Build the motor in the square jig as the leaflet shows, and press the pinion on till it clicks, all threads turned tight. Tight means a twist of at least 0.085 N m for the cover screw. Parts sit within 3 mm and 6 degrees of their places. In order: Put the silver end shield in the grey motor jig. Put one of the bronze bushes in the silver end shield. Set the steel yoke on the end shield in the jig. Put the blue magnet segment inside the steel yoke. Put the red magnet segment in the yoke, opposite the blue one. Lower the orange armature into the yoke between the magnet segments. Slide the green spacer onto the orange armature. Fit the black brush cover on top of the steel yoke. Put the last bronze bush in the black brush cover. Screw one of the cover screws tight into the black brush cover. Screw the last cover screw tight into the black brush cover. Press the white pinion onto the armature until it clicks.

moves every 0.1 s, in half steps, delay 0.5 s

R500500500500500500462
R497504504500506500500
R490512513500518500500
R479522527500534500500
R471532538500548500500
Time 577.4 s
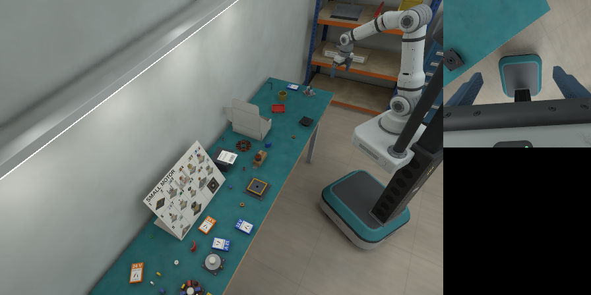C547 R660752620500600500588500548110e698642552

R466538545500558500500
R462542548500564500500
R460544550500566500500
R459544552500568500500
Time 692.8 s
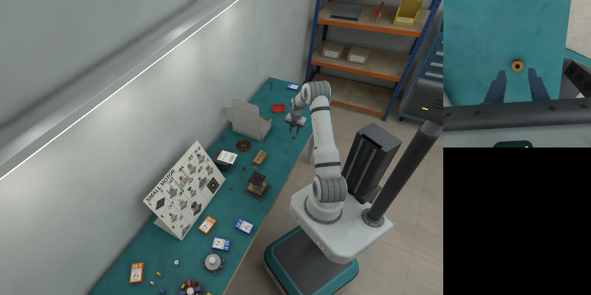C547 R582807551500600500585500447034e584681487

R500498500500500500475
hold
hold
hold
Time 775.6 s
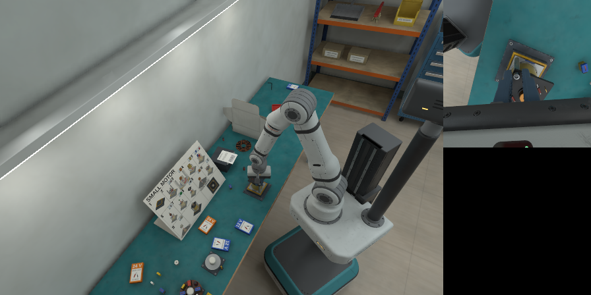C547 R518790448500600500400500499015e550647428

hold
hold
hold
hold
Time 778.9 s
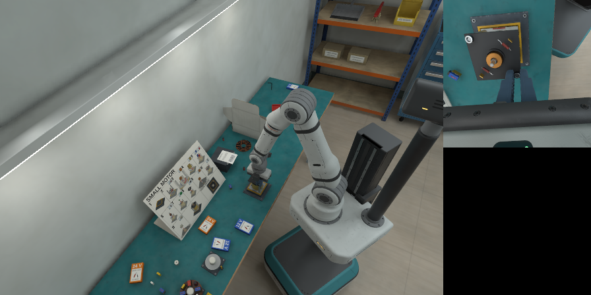C547 R518790448500600500579500439009e550647428

hold
R500500498500506500500
hold
hold
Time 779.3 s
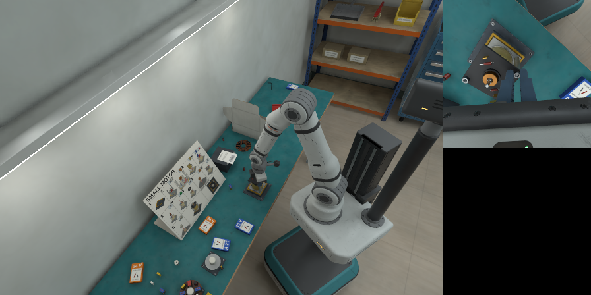C547 R518790448500600500508500400009e550647428

R500500498500500500510
R500500498500500500506
hold
hold
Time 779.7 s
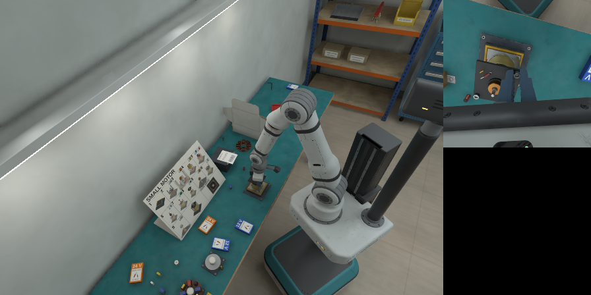C547 R518790448500600500477500403009e550647428

hold
hold
R500480500
R500462500
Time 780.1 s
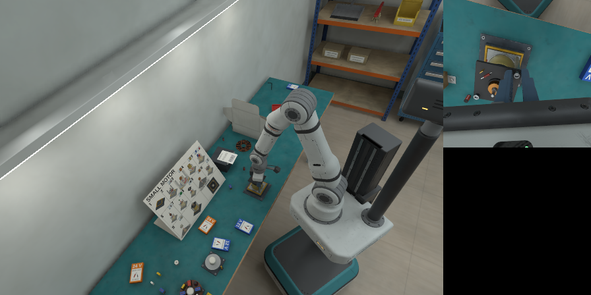C547 R518790448500600500476500403015e550647428

R496448497500498500500
R487448490500496500500
R464458473500490500500
R443474453500482500519
R425488437500478498500
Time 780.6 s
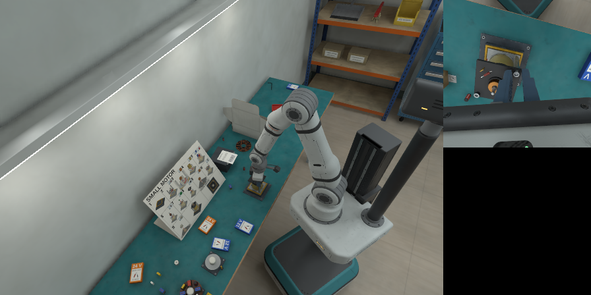C547 R518788448500600500476500403015e551646427

R418498430498476500500
R416504429498474500500
R416508429500474500500
R414510429500476500500
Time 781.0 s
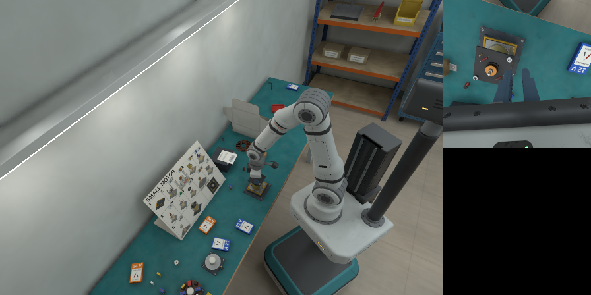C547 R513778444500600500481500402015e558642420

R414512429498476500500
R416512429498474500500
R416512429498474502500
R414512429498476502500
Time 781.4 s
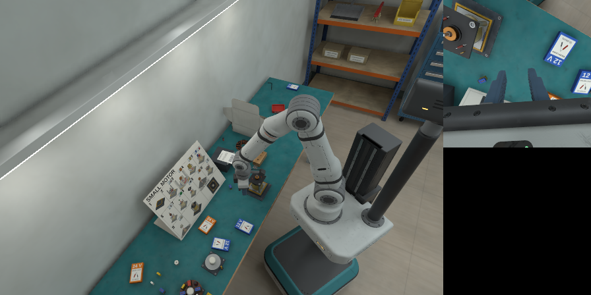C547 R496778430500600500499500400034e551644415

R414512431500476500500
R416512431500474500500
R416510429498474502500
R416510429498476502500
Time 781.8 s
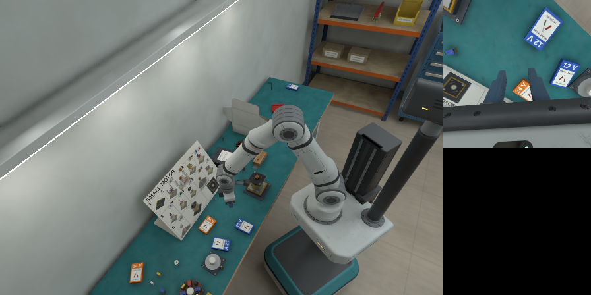C547 R479780415501600500517500401034e538649410

R416510431500476500500
R416512429500474500500
R416512429498474502500
R416512431498476502500
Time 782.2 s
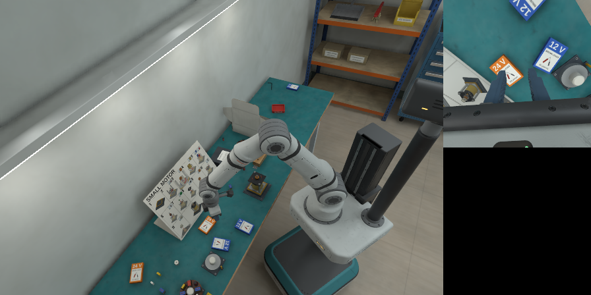C547 R461782401501600500535500406034e526656403

R416514431500476500500
R416518431500476500500
R418520432498476500500
R425524437498478502500
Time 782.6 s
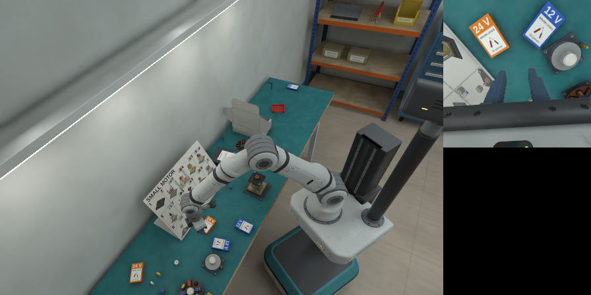C547 R443784386501600500551500414034e515666396

R434526446500480502500
R454528462500486502500
R473526479
R489514491498498500500
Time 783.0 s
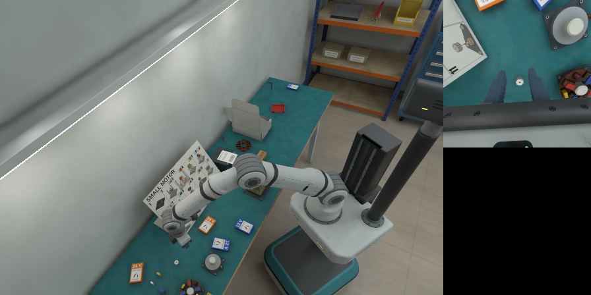C547 R426788371501600500565500424034e505679389

hold
hold
hold
R502512500500494502500
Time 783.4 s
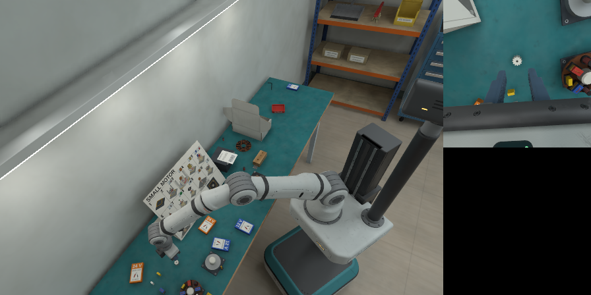C547 R414793361500600500574500433034e496696383

R502526500500486502500
R502542500500478500500
R500554500500474500500
R500564500500476502500
